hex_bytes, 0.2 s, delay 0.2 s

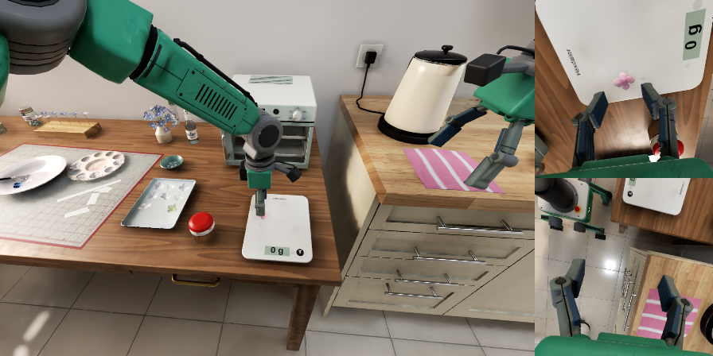R 286 200 279, -26 97 2, 9 0 100, 93. L -17 430 404, 0 100 0, -6 0 -100, 48. Base. Head 5 40. Camera 499, 0 65 76, 100 0 0

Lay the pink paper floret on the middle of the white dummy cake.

80080080080080080032C80A7FE8CD800800800962800800800800800
